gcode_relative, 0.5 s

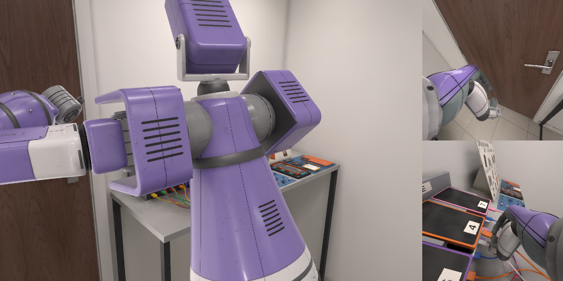R 535 -337 952, 29 -3 -96, -12 -99 -1, 0, tips 15 38 105, 19 53 108, 6 44 65, -10 41 58. L 418 262 1133, 24 -25 -94, -71 -71 0, 12, tips 18 -28 106, 18 -66 108, 6 -44 74, -10 -40 66. Base. Camera -469 435 1428, 74 -62 -27, -64 -77 1

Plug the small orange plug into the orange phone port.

T1 G91 G1 X4.7 Y-0.9 Z-0.8 A-0.1 B-0.1 C-2.7 S0.0
T1 M100 (thumb) -0.2 -2.2 1.0
T1 M100 (index) -0.2 1.3 0.5
T1 M100 (middle) 0.1 -0.1 4.0
T1 M100 (ring) 0.0 -0.4 4.5
T2 G91 G1 X0.0 Y0.0 Z0.0 A0.0 B0.0 C0.0 S12.5
